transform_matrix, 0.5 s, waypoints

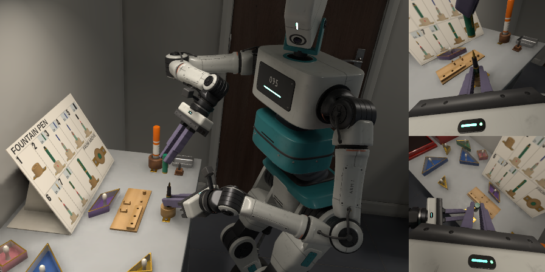R 477 -7 195, 60 12 -79, 20 -98 1, 16. L 472 18 53, 41 -78 -47, -89 -46 0, 15. Camera 779 942 782, -36 -82 -45, -93 37 7
right matrix: 0.773 0.199 0.602 0.477 0.161 -0.980 0.118 -0.007 0.613 0.006 -0.790 0.195; gripper: 0.016
left matrix: 0.216 -0.888 0.406 0.472 -0.417 -0.460 -0.784 0.018 0.883 0.000 -0.469 0.053; gripper: 0.015

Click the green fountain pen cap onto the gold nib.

right matrix: 0.777 0.196 0.598 0.467 0.155 -0.981 0.120 0.016 0.610 -0.001 -0.793 0.183; gripper: 0.000
left matrix: 0.217 -0.889 0.404 0.472 -0.418 -0.459 -0.784 0.018 0.882 0.002 -0.471 0.053; gripper: 0.000
